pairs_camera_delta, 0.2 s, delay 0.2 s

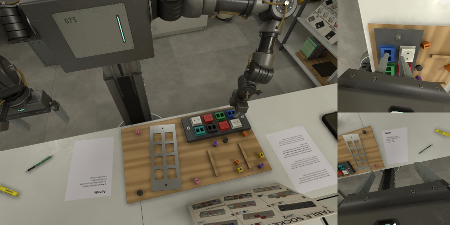R -379 32 604, 5 55 84, -98 20 -7, 110. L 339 -1 998, 4 55 84, 1 84 -55, 29. Base. Camera 935, -4 -55 -84

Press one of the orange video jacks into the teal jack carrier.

R: position x=+1 y=+1 z=+0 | L: position x=+31 y=+54 z=-37 rotation rx=+2.0 ry=+22.4 rz=+34.2 | base forward=+0 left=+0 turn_left=+0.0
